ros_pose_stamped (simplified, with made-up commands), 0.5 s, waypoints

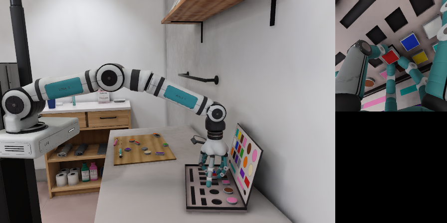R 786 72 32, 0 0 -100, 100 6 0, 27, tips 0 -22 147, 103 -33 137, 13 17 147, -13 17 147, -105 -34 136. Base. Camera 717 -851 474, -12 97 -20, 99 12 -2
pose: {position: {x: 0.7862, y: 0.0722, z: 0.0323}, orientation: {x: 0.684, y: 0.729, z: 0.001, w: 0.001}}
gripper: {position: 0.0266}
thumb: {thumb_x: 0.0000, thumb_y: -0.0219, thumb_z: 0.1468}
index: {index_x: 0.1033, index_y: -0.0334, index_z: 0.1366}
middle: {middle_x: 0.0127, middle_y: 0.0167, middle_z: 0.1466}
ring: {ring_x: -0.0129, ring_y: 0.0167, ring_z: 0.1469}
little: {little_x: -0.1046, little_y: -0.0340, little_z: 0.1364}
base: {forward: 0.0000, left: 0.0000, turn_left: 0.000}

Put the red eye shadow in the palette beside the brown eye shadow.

pose: {position: {x: 0.7863, y: 0.0723, z: 0.0256}, orientation: {x: 0.684, y: 0.729, z: 0.001, w: 0.001}}
gripper: {position: 0.0121}
thumb: {thumb_x: 0.0000, thumb_y: -0.0181, thumb_z: 0.1452}
index: {index_x: 0.1039, index_y: -0.0335, index_z: 0.1363}
middle: {middle_x: 0.0119, middle_y: 0.0139, middle_z: 0.1454}
ring: {ring_x: -0.0120, ring_y: 0.0141, ring_z: 0.1459}
little: {little_x: -0.1076, little_y: -0.0349, little_z: 0.1338}
